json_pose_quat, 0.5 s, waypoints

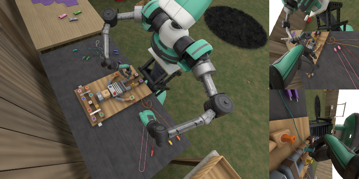R 311 -36 64, -22 67 -71, -95 -32 -1, 2, tips 21 35 125, 21 59 126, 5 45 116, -9 33 67, -20 34 60. L 461 336 222, 17 -11 -98, 52 86 0, 9, tips 21 -30 124, 21 -63 125, 5 -44 116, -9 -33 67, -20 -34 60. Base. Camera 671 409 928, -34 -33 -88, -83 55 12
{"right": {"position": [0.311, -0.036, 0.064], "rotation": [0.225, -0.751, 0.538, 0.310], "gripper": 0.002, "thumb": [0.021, 0.035, 0.125], "index": [0.021, 0.059, 0.126], "middle": [0.005, 0.045, 0.116], "ring": [-0.009, 0.033, 0.067], "little": [-0.020, 0.034, 0.060]}, "left": {"position": [0.461, 0.336, 0.222], "rotation": [0.099, 0.267, 0.958, -0.029], "gripper": 0.009, "thumb": [0.021, -0.030, 0.124], "index": [0.021, -0.063, 0.125], "middle": [0.005, -0.044, 0.116], "ring": [-0.009, -0.033, 0.067], "little": [-0.020, -0.034, 0.060]}, "base": [0.000, 0.000, 0.000]}

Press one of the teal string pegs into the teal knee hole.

{"right": {"position": [0.314, -0.039, 0.056], "gripper": 0.000, "thumb": [0.023, 0.039, 0.124], "index": [0.021, 0.054, 0.125], "middle": [0.005, 0.044, 0.116], "little": [-0.019, 0.034, 0.060]}, "left": {"thumb": [0.022, -0.030, 0.124], "ring": [-0.009, -0.033, 0.068], "little": [-0.019, -0.035, 0.060]}}
